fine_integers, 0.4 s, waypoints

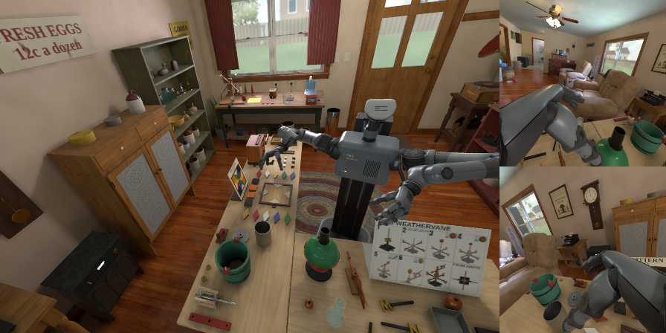R 360 -438 359, 75 27 -61, 39 -92 8, 96, tips 17 -10 123, 29 102 125, 6 103 125, -13 40 67. L 524 88 419, 35 -69 -63, -94 -27 -22, 96, tips 17 10 123, 29 -102 125, 6 -103 125, -13 -40 67. Base. Camera 1200 1 1074, -66 -46 -59, -50 86 -11
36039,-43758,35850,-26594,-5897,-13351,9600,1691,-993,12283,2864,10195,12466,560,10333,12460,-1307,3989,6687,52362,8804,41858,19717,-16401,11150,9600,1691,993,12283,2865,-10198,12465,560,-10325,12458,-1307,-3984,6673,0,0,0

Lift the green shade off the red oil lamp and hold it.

40350,-41225,32850,-26247,-10159,-13609,7869,1691,-193,12383,2821,9347,12491,560,9375,12459,-1294,3990,6676,52436,8756,41824,19819,-16329,11155,7246,1701,-36,12409,2787,-9281,12483,560,-9392,12455,-1296,-3985,6663,3,0,-3
